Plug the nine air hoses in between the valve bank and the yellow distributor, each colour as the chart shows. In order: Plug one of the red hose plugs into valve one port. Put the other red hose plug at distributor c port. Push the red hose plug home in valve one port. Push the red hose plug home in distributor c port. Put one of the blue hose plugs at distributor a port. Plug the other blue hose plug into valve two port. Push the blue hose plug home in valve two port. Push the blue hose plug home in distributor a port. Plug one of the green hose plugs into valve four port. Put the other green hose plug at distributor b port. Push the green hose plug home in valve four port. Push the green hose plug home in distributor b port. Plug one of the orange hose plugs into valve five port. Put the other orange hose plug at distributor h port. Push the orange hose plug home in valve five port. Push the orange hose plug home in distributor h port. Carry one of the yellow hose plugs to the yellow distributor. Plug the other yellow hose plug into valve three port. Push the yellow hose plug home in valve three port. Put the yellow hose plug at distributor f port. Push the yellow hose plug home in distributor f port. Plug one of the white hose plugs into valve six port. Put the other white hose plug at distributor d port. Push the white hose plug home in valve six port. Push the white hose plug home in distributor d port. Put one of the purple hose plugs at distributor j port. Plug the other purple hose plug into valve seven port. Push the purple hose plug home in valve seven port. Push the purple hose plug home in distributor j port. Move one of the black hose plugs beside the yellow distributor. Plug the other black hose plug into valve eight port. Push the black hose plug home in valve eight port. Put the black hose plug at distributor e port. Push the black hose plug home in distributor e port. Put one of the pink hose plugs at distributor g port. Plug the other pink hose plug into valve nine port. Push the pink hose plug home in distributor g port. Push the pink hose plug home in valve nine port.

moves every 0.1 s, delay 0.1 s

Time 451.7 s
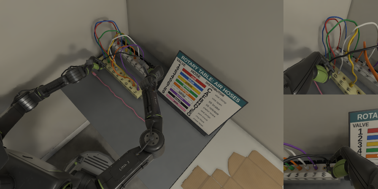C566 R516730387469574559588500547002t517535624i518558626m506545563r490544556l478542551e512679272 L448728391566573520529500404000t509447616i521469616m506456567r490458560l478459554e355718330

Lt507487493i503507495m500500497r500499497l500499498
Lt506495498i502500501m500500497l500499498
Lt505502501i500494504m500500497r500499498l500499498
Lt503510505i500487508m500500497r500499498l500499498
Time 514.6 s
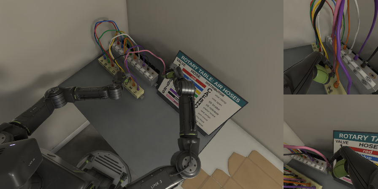C566 R533710367440571536564515576002t514534624i516558625m507545562r490543556l478542551e540680254 L483744380554577535558497418001t515465624i516443625m507454562r490456556l478458551e395713334

hold
hold
Lt503478491i504521490r500500499
Rt504518494 Lt503485495i503515494m500500499
L498499499
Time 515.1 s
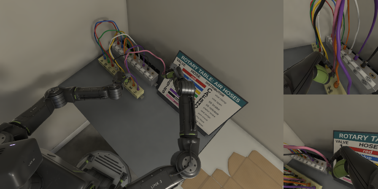C566 R533710367440571536564515576002t514534624i516558625m507545562r490543556l478542551e540680254 L483744380554577535558497418001t515464624i516442625m507454562r490456556l478458551e395713334

L497501499501500502500
L496502499502500504500m500500501
L497502499
L498502500t503483493i502516493
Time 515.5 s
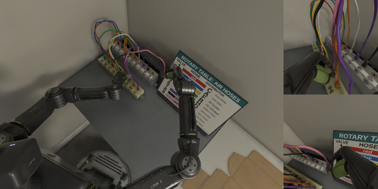C566 R533710367440571536564515576002t515534624i516558625m507545562r490543556l478542551e540680254 L482745380551578536558500418002t516465624i517442625m507455562r490457555l478458551e396713334

L497502500t503482493i502517493
L497502500t502481493i502518493
L497502500i503518492e500498501
L497502500t503480492i504519492
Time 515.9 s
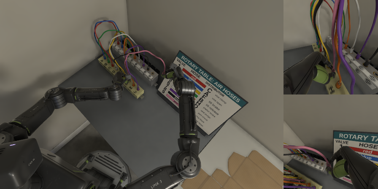C566 R533710367440571536564515576002t515534624i516558625m507545562r490543556l478542551e540680254 L481746380551578536558500418002t516465624i516442625m507454563r490457555l478458551e395713334

hold
Li500520491
Lt503477490i497524488
Lt504473488i497527485
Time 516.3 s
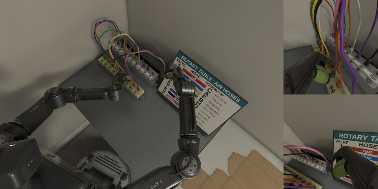C566 R533710367440571536564515576002t515534624i516558625m507545562r490543556l478542551e540680254 L481747380551578536557500418000t516464623i524443625m507454563r490457555l478458551e395713334

Lt505470486i499531483
L499500501t507467483i505533481
Lt506472487i505528486
Lt506468484i506530483
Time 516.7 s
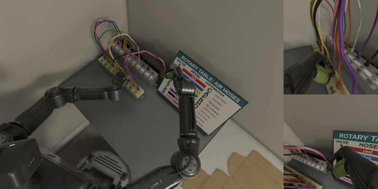C566 R533710367440571536564515576002t515534624i516558625m507545562r490543556l478542551e540680254 L481747381551578536558500418000t516464623i516443625m507454563r490457555l478458551e395713334

Lt504473488i505525487
Lt503481493i503518492m500500499l500499499
Lt502486495i502514495
hold
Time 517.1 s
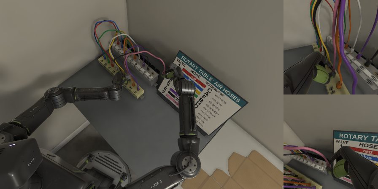C566 R533710367440571536564515576002t515534624i516558625m507545562r490543556l478542551e540680254 L481747381551578536558500418001t517464623i516442625m507454562r490456555l478458550e395713334

Lt502483494i503516494l500500501
Lt503478491i504522490m500500501
L499501498t503474488i505526487
L498503497t503476490i504525488
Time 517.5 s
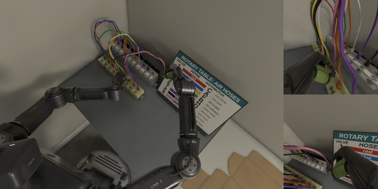C566 R533710367440571536564515576002t515534624i516558625m507545562r490543556l478542551e540680254 L481747381551578536558500418001t517464623i518442625m507454562r490456555l478458551e395713334

L498505498t502482493i502519491
L499506499t502479491i503522489
L500506498t503475489i504525488
Lt503471487i504529485
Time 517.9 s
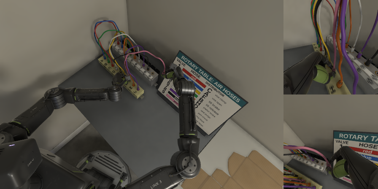C566 R533710367440571536564515576002t515534624i516558625m507545562r490543556l478542551e540680254 L481748380551577537558500418001t518464623i519442625m507454563r490456555l478458551e395714333

Lt504468484i505532482
Lt504467482i507533481
hold
L499502499t504467483
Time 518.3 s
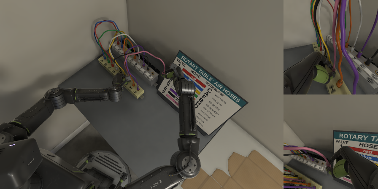C566 R533710367440571536564515576002t515534624i516558625m507545562r490543556l478542551e540680254 L481748380551577537558501418000t517463623i516443624m507454563r490456555l478458551e395714333

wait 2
Lt503472486i506528485
L498501500t501488495i502513495
L498499500t500501500i500499500
L499496499t500502500i500497500
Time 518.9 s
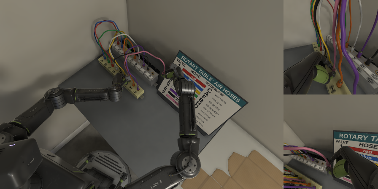C566 R533710367440571536564515576002t515534624i516558625m507545562r490543556l478542551e540680254 L481748380551578537558500418001t517464623i516442624m507454563r490456555l478458551e395714333

L499490499t500503500i500496500
L498485500
L498489500
Lt499503500m500500502r500501502l500501501
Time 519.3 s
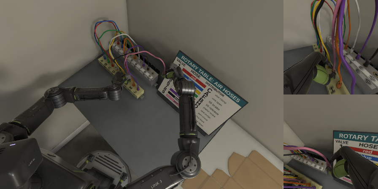C566 R533710367440571536564515576002t515534624i516558625m507545562r490543556l478542551e540680254 L481745380551578536558500418006t517467623i516438624m507454563r490456555l478458551e395713334

Lt498503501i499499501m500502507r500502506l501502505
Lm499501504r500502504l501503505
Li499499501m499501506r500502506l501501503
Li500499500m499499504r500500504l500500502
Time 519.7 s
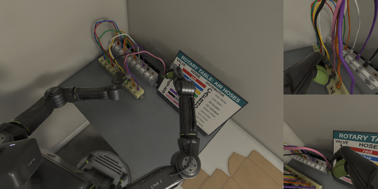C566 R533710367440571536564515576002t515534624i516558625m507545562r490543556l478542551e540680254 L481744380551578536558500418009t515470624i515436626m506456568r490459561l478460555e395713334

Lt500495500i501506500m500500506r500501505l501501504
L500499501
L500499503
L500498502t500496500i501506500
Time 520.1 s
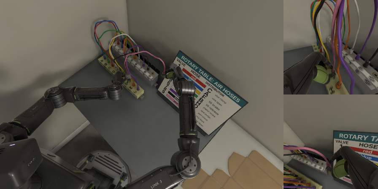C566 R533710367440571536564515576002t515534624i516558625m507545562r490543556l478542551e540680254 L481745381551578536558500418002t516466624i516442626m506456574r490460566l479461559e395713334

L499498500i500505500
Lt500496500i501506500
Lt500493498i501509497
L498500499t502480493i504522491m500500497r500500498l500499498
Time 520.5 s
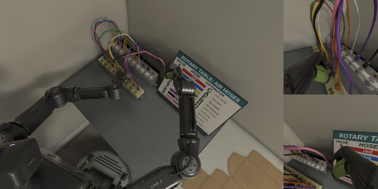C566 R533710367440571536564515576002t515534624i516558625m507545562r490543556l478542551e540680254 L482744381551578536558500418000t515465625i516445626m506456574r490460566l479461559e395712334

L499502499t503469487i506531484r500500497l501500497
L499503499t503469486i506531484m500500497l501500497
L498506499m500500497r500500497l501500497
L498509499m500500497r500500497
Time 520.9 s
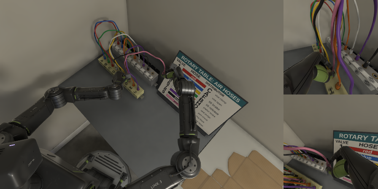C566 R533710367440571536564515576002t515534624i516558625m507545562r490543556l478542551e540680254 L482745381552577537558500418000t516463624i517446626m506456570r490460562l479461556e395713334

L498511499m500500497l500500498
L498513498i506532483m500500497r500500497l500500498
L497515498e500503499
L497517498m500500497r500499497l500499498e500503499
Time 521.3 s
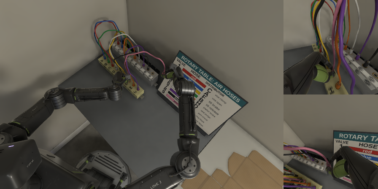C566 R533710367440571536564515576002t515534624i516558625m507545562r490543556l478542551e540680255 L482745380552577537558501418000t516463624i517445626m506456567r491460559l479461554e395714333

L497515500
Lm500500497
L497514499m500499498r499499499l500499499
Rt503519493i503484494
hold
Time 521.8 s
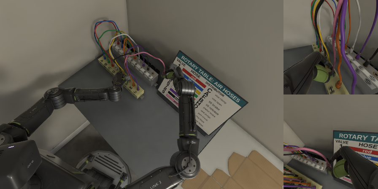C566 R533710367440571536564515576002t515534624i516558625m507545562r490543556l478542551e540680255 L482746380553576538558501418000t516463624i517445626m506455563r490459557l479460552e395714334

Lr500499499l500499499
hold
hold
hold
hold
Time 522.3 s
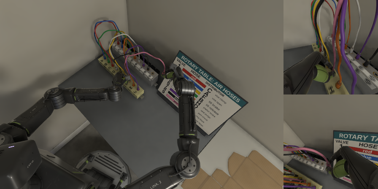C566 R533710367440571536564515576002t515535624i516558625m507545562r490543556l478542551e540680255 L482746380553576538558501418000t516463624i517446626m506455563r490458556l478458551e395714334

hold
hold
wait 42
R495502502500504499500 L497508499t503471487i506531484r500499500
R491505504500509498500 L498503499t501481492i503520491m500501503r500500502l500501501
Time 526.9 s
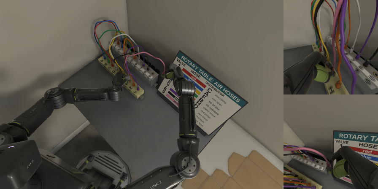C566 R532711367441572538566515574002t515535624i516558625m507545562r490543556l478542551e540680255 L482746380552577537558501418000t516463624i517446626m506455563r490458556l478458551e395713334

R488507506501512498500t504518494 L499499500t500498498i500501497m500501507r500501503l501502506
R486508507501514497500e498494505 L497495498t499509500i498488500m500500508r500501506l501503506
R485509507501516497500e496492508 L491488491500500499500t499511500i498488499m500500506r500501505l501501507
R484508506501516497500e494496511 L484481483501500498500t499510501i498488500m500500502
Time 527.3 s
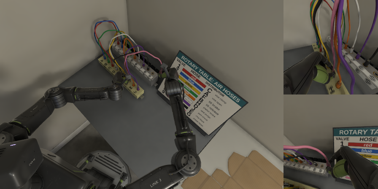C566 R528715371453573550580511559001t516535624i516558625m507545562r490543556l478542551e540677256 L480744379552577536558500418008t515469624i516437626m506456571r490459562l479461557e394713335

R484509506501516497500e491504515 L479477475501500498500t500504501i500496500m500500502r500500502
R485510507501516496500e489507518 L475473470501500498500r500500502l500500501
R489514508501516496500e487507520 L475474469501502498500t500499500i500501500m500500502
R491519509501516497500 L476482470501506498500r500500502
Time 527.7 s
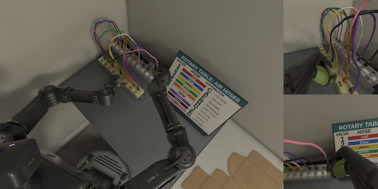C566 R523720375471575560592506538001t516535624i516558625m507545562r490543556l478542551e535679262 L471733367555575537556500417014t515473625i515433625m506456573r490459564l479461559e385713337

R493520510501517497500 L484495478501511499500m500501501
R494519509501516497500t502520492i503481492 L492507486500514500500r500501501e474500502
R495517507501512497500t502518493i503482493 L496511491500513500500r500501501
R497512505501509498500t502518494 L497508493500510500500
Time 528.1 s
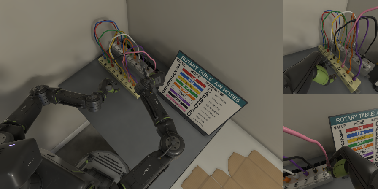C566 R521729379488574566599501517001t516535624i517558626m507545562r490543556l478542551e528684272 L466734360561574528541500409013t515473625i515433625m507457574r490460566l479461559e374714337

R498507501500505499500 L498503495
Ri501482493 L499500497500502500500
hold
hold
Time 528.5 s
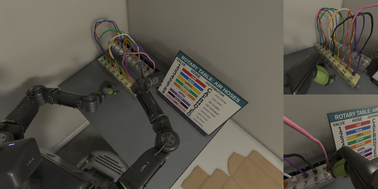C566 R521731380492574566599500513001t516535624i516558626m507545562r490543556l478542551e526685273 L466736359563574524536500407013t515473625i515433625m507457574r490460566l479461559e371714337

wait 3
L500499499
hold
hold
R498502505500500499500
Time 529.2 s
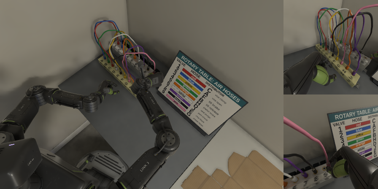C566 R521731380491574566599500513001t516535624i516558626m507545562r490543556l478542551e526685273 L466736359563574524536500407013t515473625i515433625m507457574r490460566l479461559e372714337

R497506510500500498500
R496507512500500498500
R497506511500500498500
R497504507500500498500
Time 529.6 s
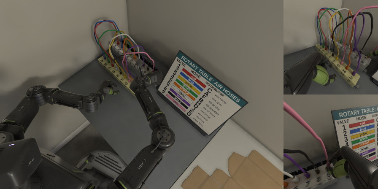C566 R520734385493575566599497513001t516535624i516558626m507545562r490543556l478542551e521687278 L466736359563574524536500407013t515473625i515433625m507457574r490460566l479461559e372714337

R498502503
hold
hold
Rt501517494
hold
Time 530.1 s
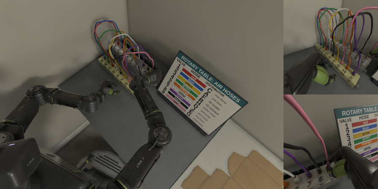C566 R519735386494575566599496513001t516535624i516558626m507545562r490543556l478542551e519688279 L466736359563574524536500407013t515473625i515433625m507457574r490460566l479461559e372714337

R500499499
R501500500499500500500
R502501501498500500500
R502502501
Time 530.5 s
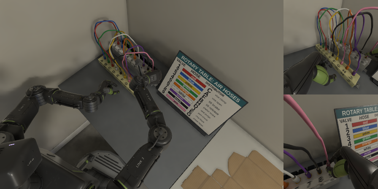C566 R520735387494576565599497513001t516535624i516558626m507545562r490543556l478542551e519688279 L466736359563574524536500407013t515473625i515433625m507457574r490460566l479461559e372714337

R502502501
R501502500
R500502499
R500501499
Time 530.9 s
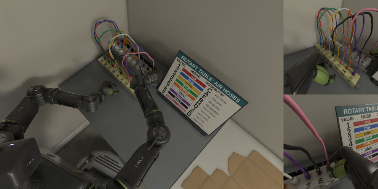C566 R520737387494576565599497513001t516535624i516558626m507545562r490543556l478542551e518689280 L466736359563574524536500407013t515473625i515433625m507457574r490460566l479461559e372714337

R500500499
hold
hold
R499502498
R498504498
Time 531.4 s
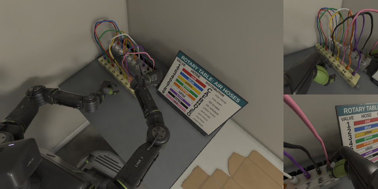C566 R520737388494576565599497513001t516535624i516558626m507545562r490543556l478542551e518689280 L466736359563574524536500407013t515473625i515433625m507457574r490460566l479461559e372714337

R498506498t501519493i504480492
R498508499t501523491i504476490
Rt501527489i503473487
Rt502530486i502470484
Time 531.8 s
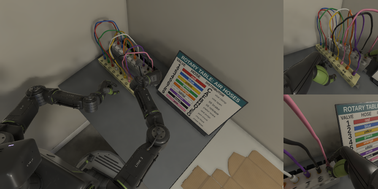C566 R520739387494576565599496513001t516536624i519558626m507545562r490543556l478542551e517690280 L466735358563574524536500407013t515473625i515433625m507457574r490460566l479461559e372714337

Rt503533483i504466481
Rt505536481i506464479
R499504499499500500500
hold
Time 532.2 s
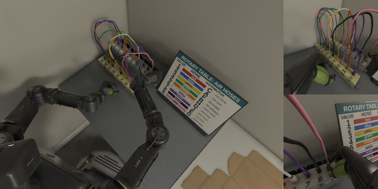C566 R520739387494576565599496513000t515536624i516558625m507545562r490543556l478542551e517690280 L466736359563574524536500407013t515473625i515433625m507457574r490460566l479461559e372714337

Rt503526489i504473487
R500503499t501508497i501492497
R500501499t500499500i500501500
R500499499t500497500i499503500
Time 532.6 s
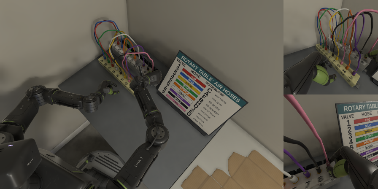C566 R520739387494576565599496513002t515535624i517560626m507545562r490543556l478542551e517690280 L466736359563574524536500407013t515473625i515433625m507457574r490460566l479461559e372714337

R500495499t500495500i499505500m500500501r500500501e499495503
R501488497t500494500i499505499m500500502r500499502l500500503 L500498499
R502483495i499503499m500499507r500498506l501498505
R501488495t500498500i499501500m500499505r500499504l500499503
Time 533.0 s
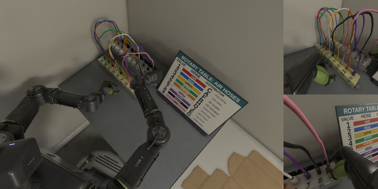C566 R521735387494576564599497513010t515529624i516565625m507544565r490542558l478541554e519687279 L466735359563574524536500407013t515473625i515433625m507457574r490460566l479461559e372714337

Rm499499507r500497504l501498505
Rm499500505r500498503
Ri500499500m500500505r500499503
R499500500t500504500i501495500m500500503r500501504l500500502
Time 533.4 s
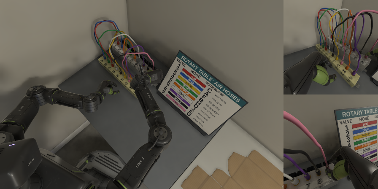C566 R521734386494576564599497513010t515529624i515565626m506543573r490539563l479539558e519687279 L466735359563574524536500407013t515473625i515433625m507457574r490460566l479461559e372714337

R499500502
R500500503i500495500
R500499502t500503500i500495500
R499498500t500498500i500495500
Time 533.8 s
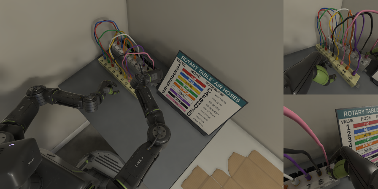C566 R521735388494576564599497513004t515533624i516559626m506543574r490540566l479539560e518687280 L466735359563574524536500407013t515473625i515433625m507457574r490460566l479461559e372714337

Ri501494500
Rt500505499i501494498r500500499
R500500499t501513497i502488495m500500497r500500497l500500497
R499501499l501500497
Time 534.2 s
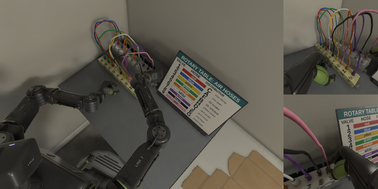C566 R521735388494576564599497513001t515533624i516554625m506543574r490540565l479539559e518687280 L466735359563574524536500407013t515473625i515433625m507457574r490460566l479461559e372714337

R499504498t501507498i501495498m500500497r500500497
R499506498m500500497r500500497l501500498
R500509498m500500497r500501498
R499512497l500501499
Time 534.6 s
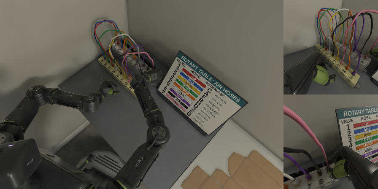C566 R521735388494576565599496513000t516534624i517555625m506543569r490540562l479539556e518688280 L466735358563574524536500407013t515473625i515433625m507457574r490460566l479461559e372714337

R499514497
R499517498m500500501
R498519498r500500501l500500501
R497520498
